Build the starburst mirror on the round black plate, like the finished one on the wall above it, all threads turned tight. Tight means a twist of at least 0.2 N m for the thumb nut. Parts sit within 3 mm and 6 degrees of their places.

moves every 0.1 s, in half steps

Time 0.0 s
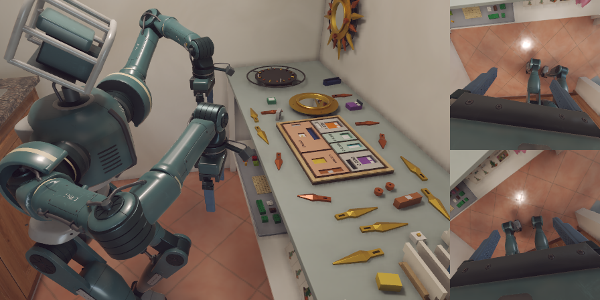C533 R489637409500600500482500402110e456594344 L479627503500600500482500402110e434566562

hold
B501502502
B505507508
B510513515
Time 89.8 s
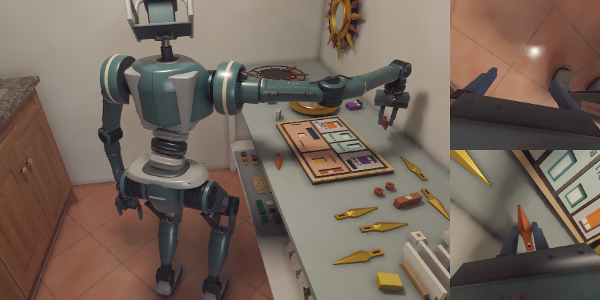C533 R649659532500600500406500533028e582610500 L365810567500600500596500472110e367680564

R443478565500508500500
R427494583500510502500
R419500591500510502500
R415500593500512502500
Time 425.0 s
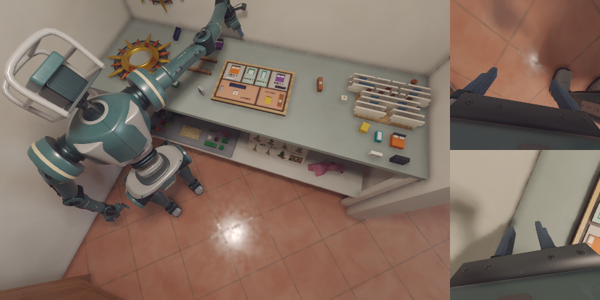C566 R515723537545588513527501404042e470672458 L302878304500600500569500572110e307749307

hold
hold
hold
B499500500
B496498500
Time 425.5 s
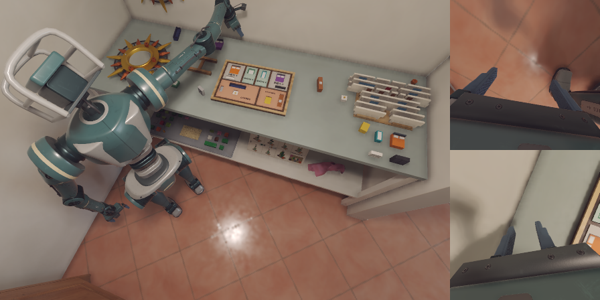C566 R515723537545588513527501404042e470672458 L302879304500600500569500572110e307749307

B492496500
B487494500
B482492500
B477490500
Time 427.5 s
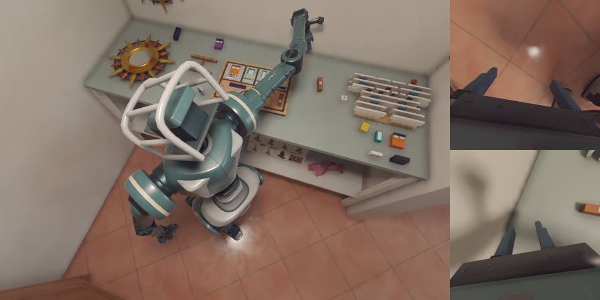C566 R610723503545588513527501404042e562672425 L398879269500600500569500572110e399749274

B430469500
B429468500
B429468500
B429468500
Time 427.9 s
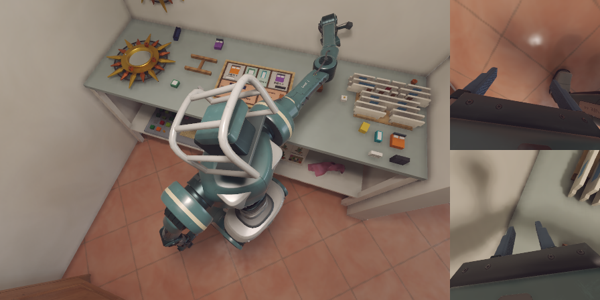C566 R641723492545588513527501404042e592672414 L428878258500600500569500572110e430749263

B429469500
B430469500
B431469500
B432469500
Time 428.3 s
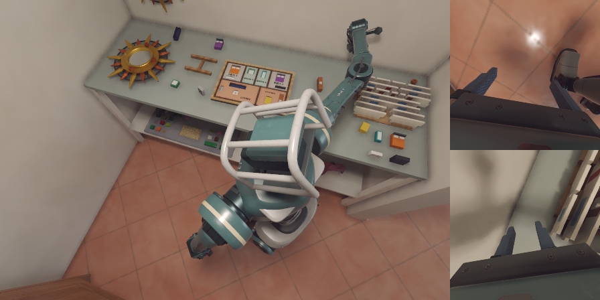C566 R671723481545588513527501404042e623672403 L459879247500600500569500572110e460749252

B433470500
B435472500
B437473500
B440473500
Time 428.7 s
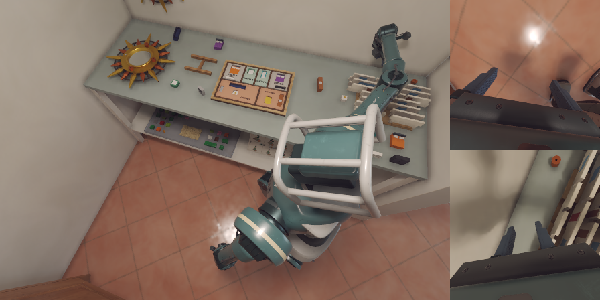C566 R699723471545588513527501404042e651672392 L486879237500600500569500572110e488749241

B443474500
B445475500
B448477500
B451478500
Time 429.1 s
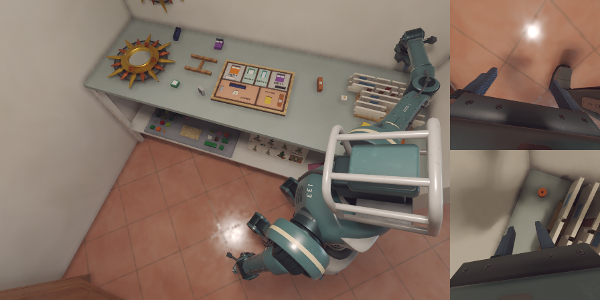C566 R723723462545588514527501404042e675672384 L510878229500600500569500572110e512749233

B455480500
B459482500
B463484500
B467485500
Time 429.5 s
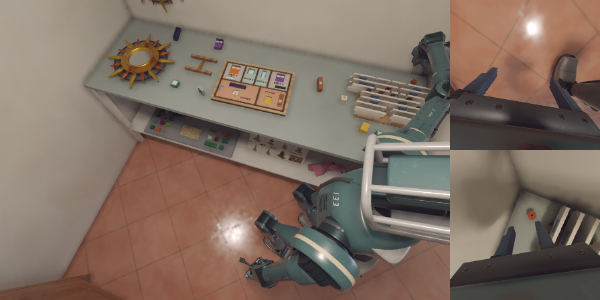C566 R740723456545588513527501404042e693672377 L527879223500600500569500572110e531749226

B471487500
B475489500
B479491500
B483492500
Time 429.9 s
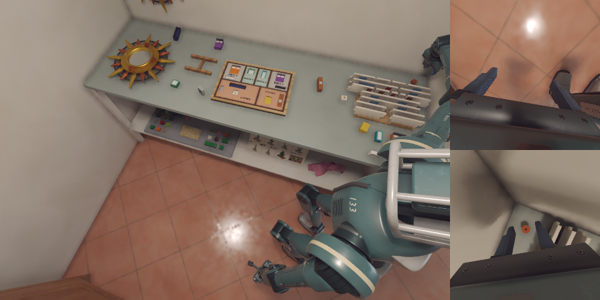C566 R750723452545588514527501404042e704672373 L538879219500600500569500572110e542749222

B488494500
B493497500
hold
hold
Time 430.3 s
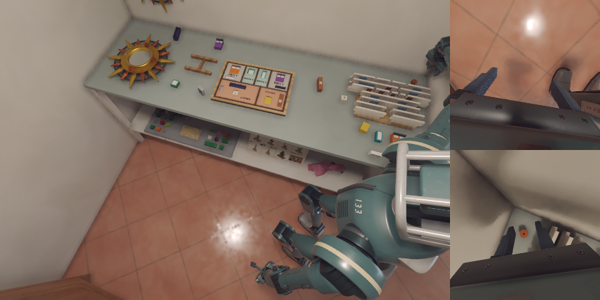C566 R753723451545588514527501404042e708672372 L540879218500600500569500572110e545749221

hold
hold
hold
R492508506
R484522513499498498500
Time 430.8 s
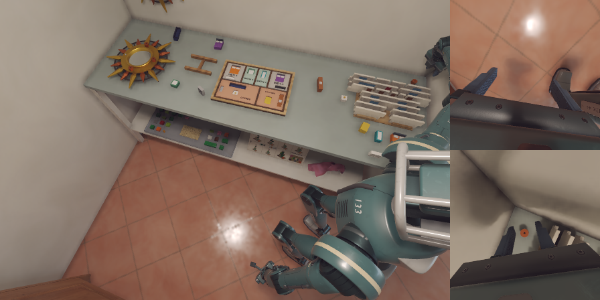C566 R752724452545588513527501404042e708672372 L540879218500600500569500572110e545749221

R479546516499496498500
R480564513
R487578509
R495578503
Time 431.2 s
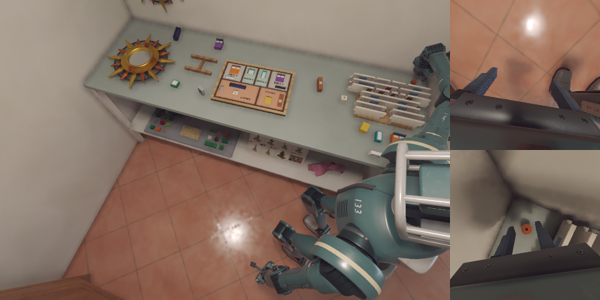C566 R748738455545588514528500404042e705677375 L540879218500600500569500572110e545749221

R500560500
R502536499
R500516500
hold
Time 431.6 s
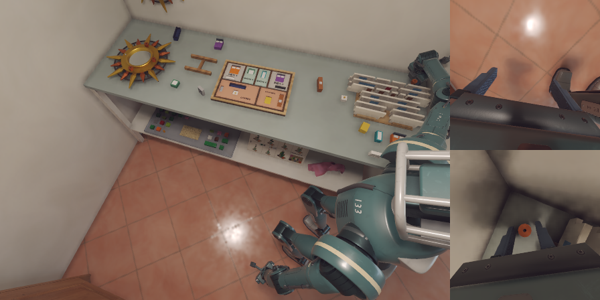C566 R748745455545588514528501404042e703680377 L540878218500600500569500572110e545749221

hold
R500500500498500501473
hold
R500500500
